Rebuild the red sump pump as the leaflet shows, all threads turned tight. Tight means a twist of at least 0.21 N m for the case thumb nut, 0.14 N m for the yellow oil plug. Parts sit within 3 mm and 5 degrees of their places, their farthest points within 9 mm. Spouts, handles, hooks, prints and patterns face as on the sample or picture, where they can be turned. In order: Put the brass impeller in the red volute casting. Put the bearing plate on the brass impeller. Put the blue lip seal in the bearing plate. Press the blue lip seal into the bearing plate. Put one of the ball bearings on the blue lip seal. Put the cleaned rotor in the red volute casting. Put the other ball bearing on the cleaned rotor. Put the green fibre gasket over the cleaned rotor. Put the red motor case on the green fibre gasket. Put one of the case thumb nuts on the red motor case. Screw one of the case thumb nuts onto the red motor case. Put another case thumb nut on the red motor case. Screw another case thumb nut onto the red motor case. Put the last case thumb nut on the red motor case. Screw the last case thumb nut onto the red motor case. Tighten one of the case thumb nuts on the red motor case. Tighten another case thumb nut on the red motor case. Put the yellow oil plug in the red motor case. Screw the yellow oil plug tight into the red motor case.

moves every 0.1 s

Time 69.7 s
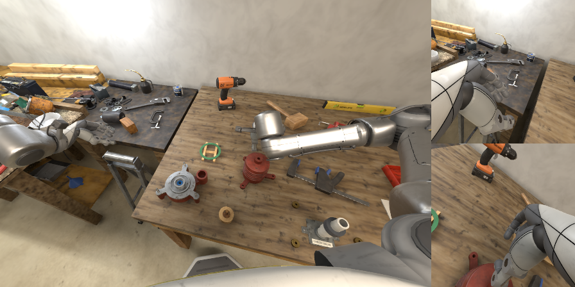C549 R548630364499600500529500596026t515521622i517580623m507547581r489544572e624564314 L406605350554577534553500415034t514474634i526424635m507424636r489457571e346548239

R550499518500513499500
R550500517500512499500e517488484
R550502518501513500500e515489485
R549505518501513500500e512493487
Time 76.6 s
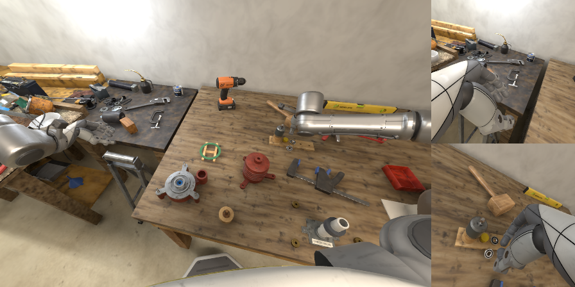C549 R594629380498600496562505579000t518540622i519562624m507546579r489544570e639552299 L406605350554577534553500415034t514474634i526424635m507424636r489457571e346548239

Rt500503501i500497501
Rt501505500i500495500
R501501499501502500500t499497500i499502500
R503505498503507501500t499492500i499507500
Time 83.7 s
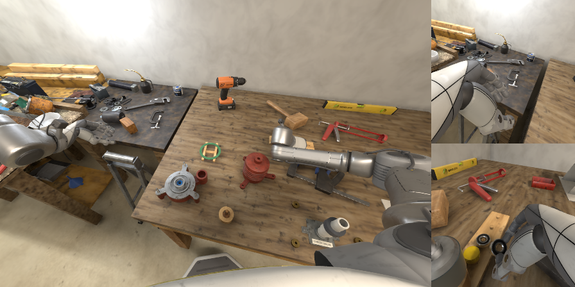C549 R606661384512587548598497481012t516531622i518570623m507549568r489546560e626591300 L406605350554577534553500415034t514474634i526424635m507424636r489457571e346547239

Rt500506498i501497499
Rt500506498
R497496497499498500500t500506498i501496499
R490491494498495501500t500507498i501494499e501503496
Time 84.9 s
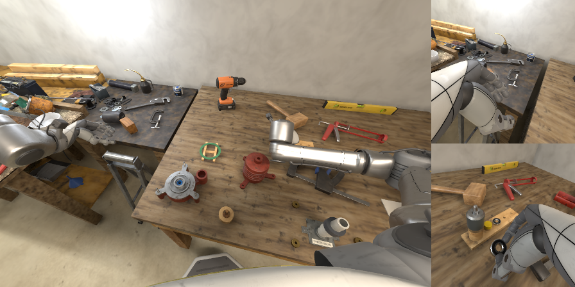C549 R578640373487592536596503527012t516531623i518570623m507549568r489546560e631586298 L406605350554577534553500415034t514474634i526424635m507424636r489457571e346548239

R463476485495482502500t501516494e498490509
R462480485495482502500t501516494e495490512
R460484484495482501500t501516494e493489515
R459489483495482501500t501516494e489493516
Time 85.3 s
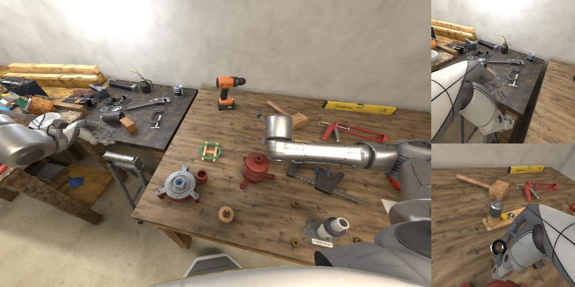C549 R560631366477594524586507551012t516531623i518569623m507549568r489546560e629581303 L406605350554577534553500415034t514474634i526424635m507424636r489457571e346548239

R458493483495482501500t501516494e484499517
R458497483495482500500t501516494e482504517
R457498483495483500500t500516494e479506518
R457499482495483499500t500514495i502489496e476505519
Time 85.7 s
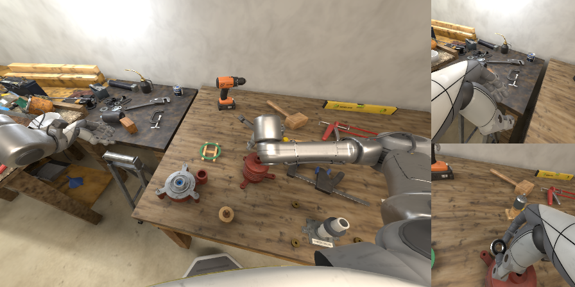C549 R541630359473596511569512571012t516531623i518570623m507549568r489546560e622582310 L406605350554577534553500415034t514474634i526424635m507424636r489457571e346547239

R457499482495482499500t500512496i501491497e474505519
R457499483495482499500t500511496i501492497e472505519
R456500482495483499500t500509497i501494498e470504520
R457501482496483498500t500511496i501492497e468504519
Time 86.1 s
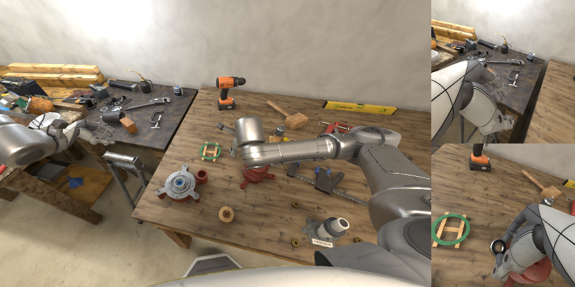C549 R521630351474597496549516586012t516531623i518570623m507549568r489546560e610584319 L406605350554577534553500415034t514474634i526424635m507424636r489457571e347548239

R457503482496482498500t500512496i502491497e466504518
R457505483496483498500t500514495i502489496e465505516
R458509483496483497500t500515494i502488495e464504515
R459512483497482497500t500516494i502487495e463504513
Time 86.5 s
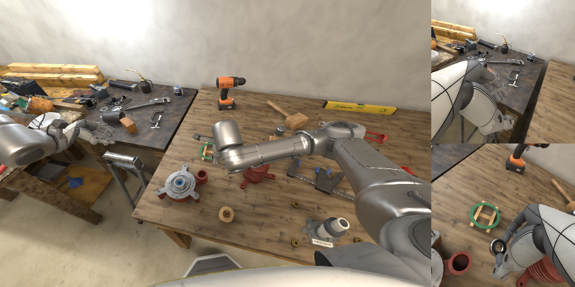C549 R502633343482597484525520595012t516531623i518570623m507549568r489546560e594586326 L406605350554577534553500415034t514474634i526424635m507424636r489457571e347547239

R459514483497483497500t500516494e462504511
R459515483497483497500t500516494
R459516482497483497500t500516494
R459516482498483497500t500516494
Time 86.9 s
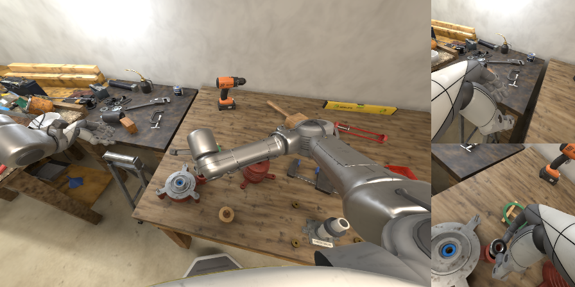C549 R486639337491597477504523597012t516531622i518570623m507549568r489546560e577589331 L406605350554577534553500415034t514474634i526424635m507424636r489457571e347548239

R462515484498484497500t500516494
R467513486498486498500t500516494e466500503
R475510489498489499500t500516494
R483506492499492499500t500516494
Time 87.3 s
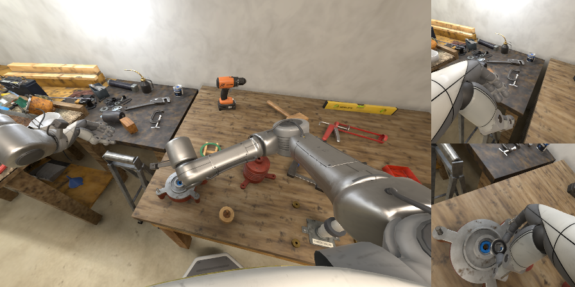C549 R469646330503596472481528594012t516531622i518570623m507549568r489546560e562589332 L406605350554577534553500415034t514474634i526424635m507424636r489457571e347547239

R491503495500496500500t500516494
Rt500514495i502489496
Rt499509496i501494498m500500499
Rt500508497i501495499
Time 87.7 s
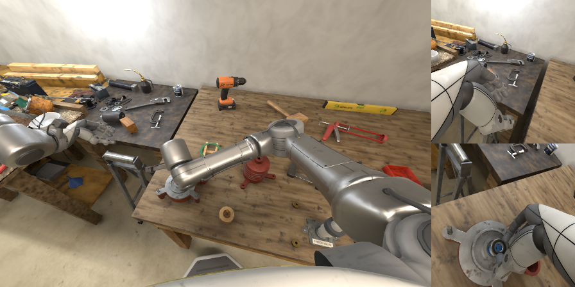C549 R467647329504596472478528593012t516531622i518570623m507549568r489546560e559590332 L406605350554577534553500415034t514474634i526424635m507424636r489457571e347547239

R501499499500500500500t499508497
R501500500501500501500t499507497
R502502500503500502500t499507497
R502504499504500502500t499507498m500500501
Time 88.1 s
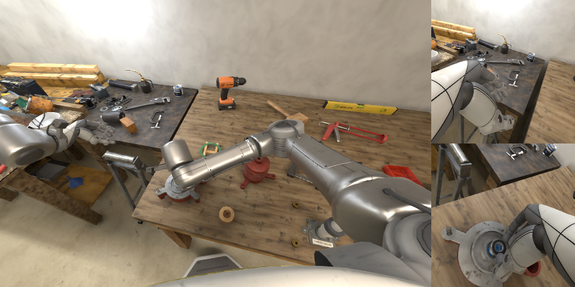C549 R467648329503597474477526594012t517531622i518571624m507549567r489546560e560590332 L406605350554577534553500415034t514474634i526424635m507424636r489457571e347547239

R502506499t499507498
R501507499t499507498
R501506499500500501500t499507498
R501504499t499507498
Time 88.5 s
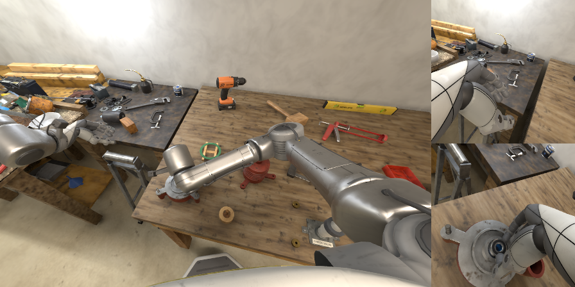C549 R467651329502597476477524594012t516531622i518570624m507549568r489546560e560592331 L406605350554577534553500415034t514474634i526424635m507424636r489457571e347547239

Rt499507498
Rt500509497i501493498
Rt500511496i501492497
Rt500512496i501490497
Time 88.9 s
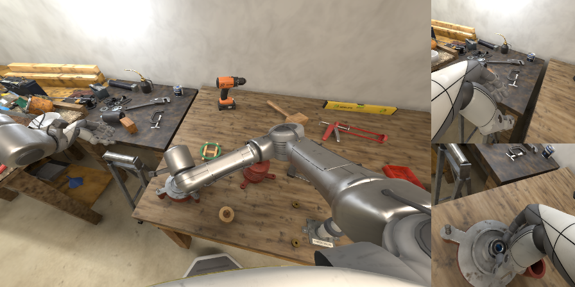C549 R466651329502597476477523594012t516531622i518570623m507549568r489546560e561593331 L406605350554577534553500415034t514474634i526424635m507424636r489457571e347547239

Rt500506498i501495499
Rt500500501i500500501
Rt500499500i500501500
hold
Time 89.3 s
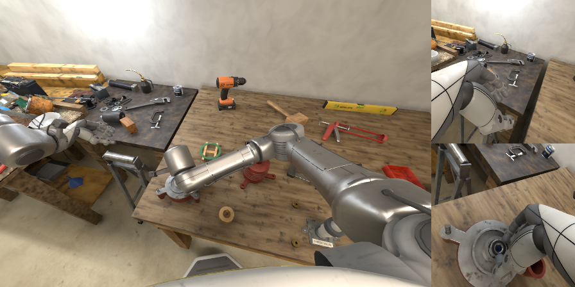C549 R467651329501597476477523594013t516530623i518570623m507549568r489546560e561593331 L406605350554577534553500415034t514474634i526424635m507424636r489457571e347548239

Rt500499499i500502500
Rt500498500i500503501
Rt499496500i499506501
Ri499507501
R501500499i499508501
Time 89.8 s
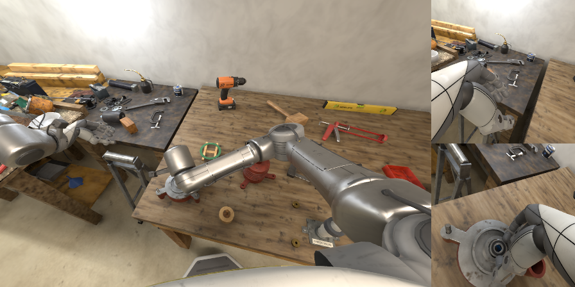C549 R467651329502597476477523594018t516526622i518572623m507549568r489546560e561593331 L406605350554577534553500415034t514474634i526424635m507424636r489457571e347547239

hold
R501498499501500500500i499506502
R501494499503500500500i499506502
R500491498507500500500
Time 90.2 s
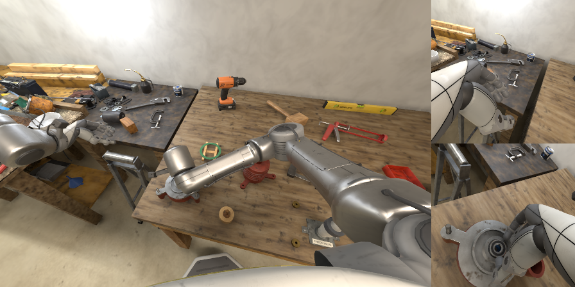C549 R467650329502598478477521595022t516526622i517578624m507549568r489546560e560592331 L406605350554577534553500415034t514474634i526424635m507424636r489457571e347548239

R499491496513500501500i500499500m500499503r500499503
R499492496515500502500i500497499m500499506r500498506e492499500
R500494496512499501500i500496499m500500506r500497507e492497501
R500497497508500501500m500500507r500498507
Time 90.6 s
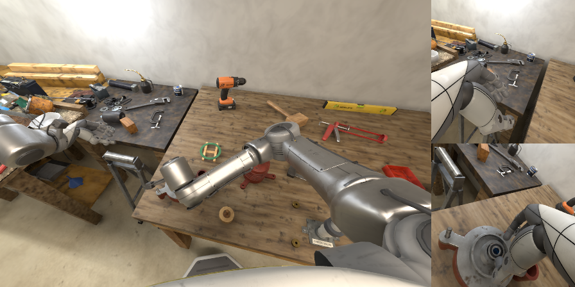C549 R466647329500600497476503597020t516526622i517577624m507548573r489544565e557592331 L406605350554577534553500415034t514474634i526424635m507424636r489457571e347548239

Rm500500506r500499505
R501499500501500500500m500499505
Rr500500502
hold
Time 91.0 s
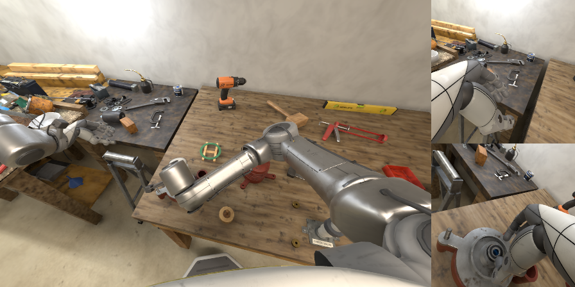C549 R466647329500600500476500597020t516526622i517576623m507547579r489543571e557592331 L406605350554577534553500415034t514474634i526424635m507424636r489457571e347548239

Rm500500501
hold
R502500498
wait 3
Rt501504500i501497500
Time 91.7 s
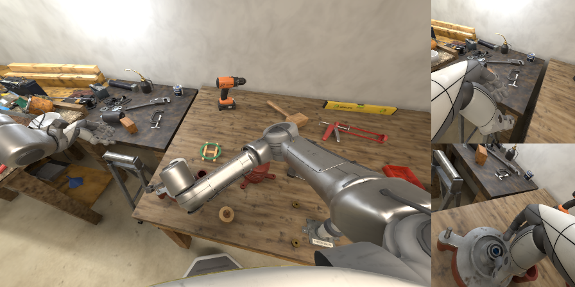C549 R466647329500600500476500597020t516526622i517576623m507547580r489543571e557592331 L406605350554577534553500415034t514474634i526424635m507424636r489457571e347548239

Rt501507500i501493500
Rt502510500i501490500
Rt502510500i501490500
Rt501511497i502490496m500500499r500500499
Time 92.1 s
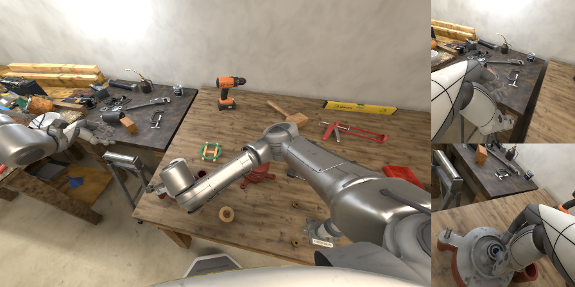C549 R466647329500600500476500597004t517536623i519565624m507547580r489543571e557592331 L406605350554577534553500415034t514474634i526424635m507424636r489457571e347548239

Rt500501500i500499500m499500500r500500501
Rt500501500i500499501
Rt501511497i502491497m500500499r500500499
Rt500500501i500500501m500500501r500501500
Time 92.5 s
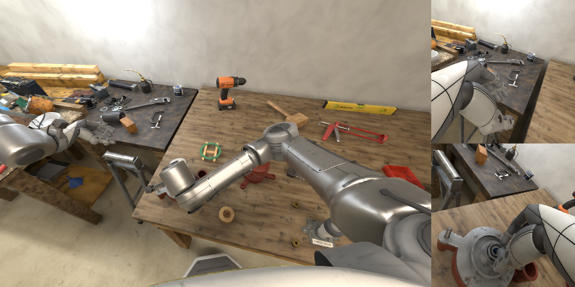C549 R466647329500600500476500597000t519543621i520559622m507547579r489543571e557592331 L406605350554577534553500415034t514474634i526424635m507424636r489457571e347548239

Rt500505499i500495498m501500500r500500499
Rt499495502i499504503m500500501r500500501
Ri499502501
hold
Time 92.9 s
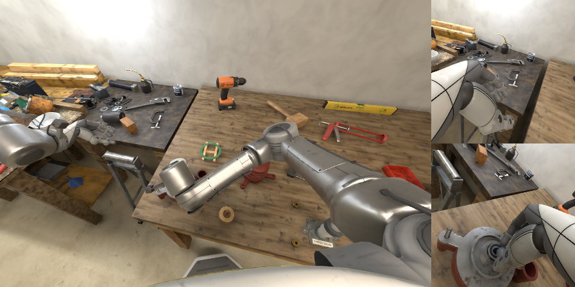C549 R466647329500600500476500597000t518540622i519561624m507547580r489543571e557592331 L406605350554577534553500415034t514474634i526424635m507424636r489457571e347548239

hold
R501501499
R501505498
R501506497
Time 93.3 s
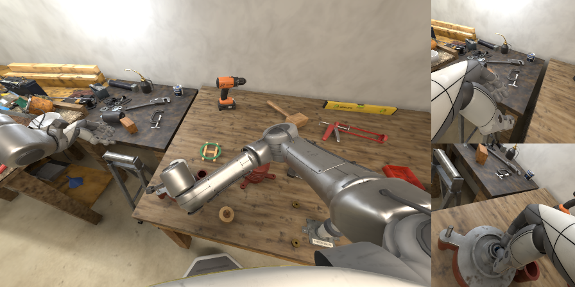C549 R466648328500600500476500597000t518539622i519562624m507547580r489543572e557593330 L406605350554577534553500415034t514474634i526424635m507424636r489457571e347548239

R501505498
R501504500
R501502501
R501500501
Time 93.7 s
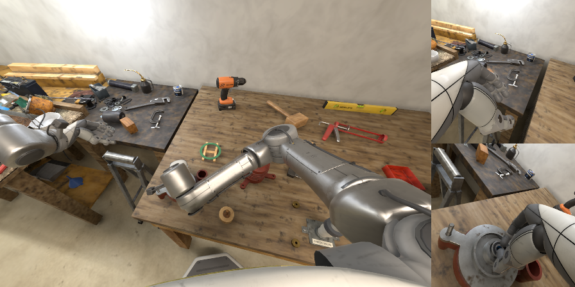C549 R466650329500600500476500597000t518539622i519561623m507547580r489543572e557594330 L406605350554577534553500415034t514474634i526424635m507424636r489457571e347548240

R502500500i500502501
hold
R501500498t500499500i499502501
R500500498
R501500498
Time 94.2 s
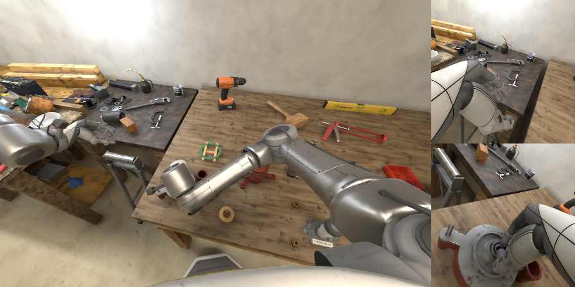C549 R466650329500600500476500597000t518539622i519562623m507547580r489543572e557594330 L406605350554577534553500415034t514474634i526424635m507424636r489457571e347548239

hold
Ri499502502
hold
hold
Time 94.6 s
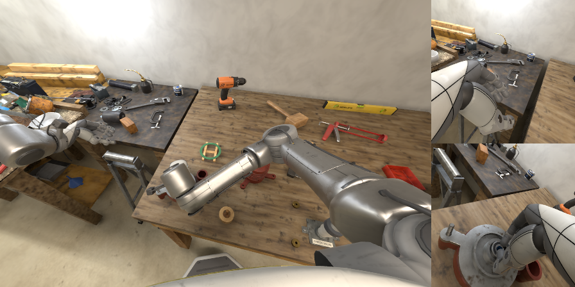C549 R466650328500600500476500597000t518539622i519562624m507547580r489543572e557594330 L406605350554577534553500415034t514474634i526424635m507424636r489457571e347548239

R502502500
R502505500
R501507499i499502501
R502510498
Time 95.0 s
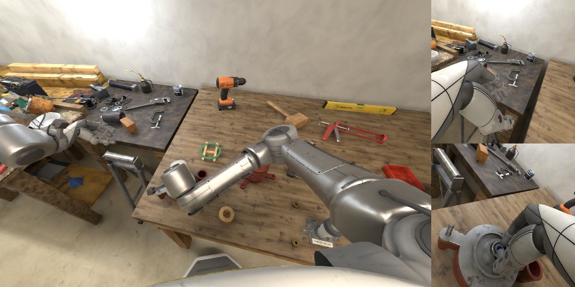C549 R465651329499600501476499597000t518539622i519562623m507547580r489543572e557595330 L406605350554577534553500415034t514474634i526424635m507424636r489457571e347548240

R502512498
R502514499i500501501
R502515499t500505499i500495499m500500498r500500498e499503498
R502516498t501512497i502489496m500500496r500500497
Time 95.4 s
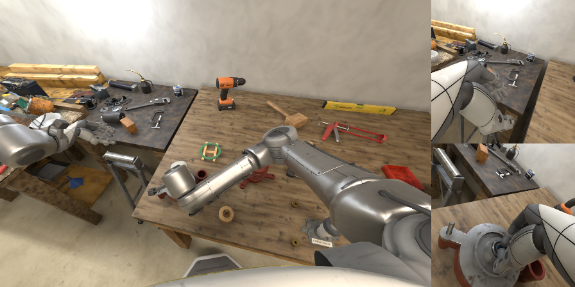C549 R465653329499600501476499597000t518540619i520558620m507547579r489543571e557595330 L406605350554577534553500415034t514474634i526424635m507424636r489457571e346548241

R501516499t502520493i504482491r500500497
Rt502525490i504480487m500500497r500500497
Rt502521494i504483490m500500497r500500497
Rt501518495i503486492m500500497r500500497
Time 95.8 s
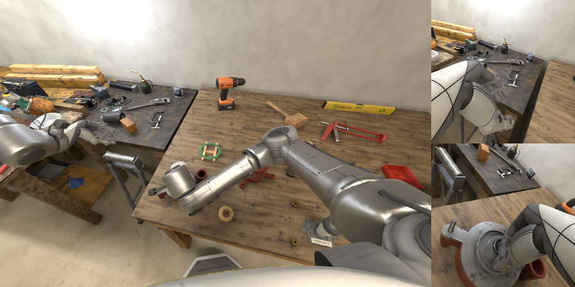C549 R465653329499600500476500597000t519543618i521554619m507547575r489544567e556595331 L406605351554577534553500415034t514474634i526424635m507424636r489457571e346548241

Rt501515497i502490495m500500497r500500497
R501514501t500512499i501493497m500500497r500501497
R501515501t500508500i501496499m500500497r500501497
Rt500505502i500500501m500501498
Rt500505502r500501499
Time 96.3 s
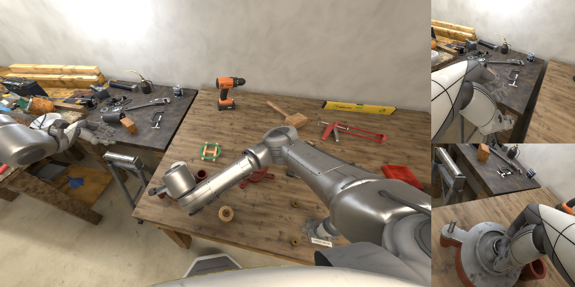C549 R465653329499600500476500597000t519543617i521555619m507548570r489545563e557595331 L406605351554577534553500415034t514474634i526424635m507424636r489457571e346548241

Rt500505501i500499500r500501500
Rt500506501i500497499m500500501
R501513501t500507501r500500501
R501505501t500508501i501496499
R501495501t500508501i501495499
R501484501t500509499i501494497
